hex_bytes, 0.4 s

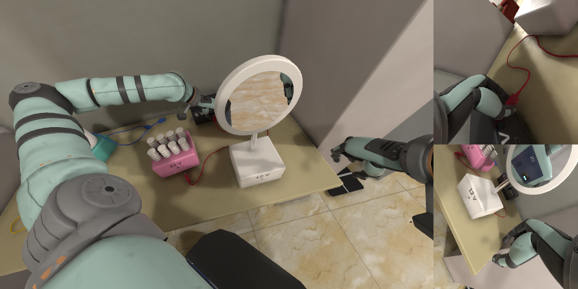R 232 314 142, 18 98 9, -46 0 89, 18, tips 12 18 105, 13 60 105, 5 37 63. L -71 400 427, -3 98 18, -98 0 -18, 5, tips 12 -28 105, 14 -53 105, 6 -38 53. Base. Head 35 42. Camera 1246, -12 80 58, 99 15 0

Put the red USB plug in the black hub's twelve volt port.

800800800800800800C718008008008008008008008008007B480C80A800800800FFF800800800800800800800800800800800800800800
